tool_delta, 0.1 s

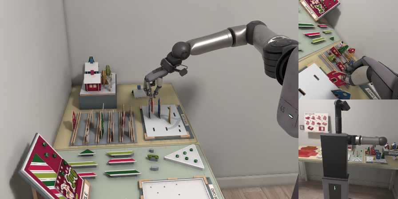R 18 473 1035, -5 100 -1, -99 -5 -10, 0, tips 12 33 105, 19 44 106, 5 44 106, -8 36 48. Base. Camera 614, 1 43 90, 100 -1 0

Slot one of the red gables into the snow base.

R526459526499502500500t501511496i500494498m500494497r500499501 B500500500
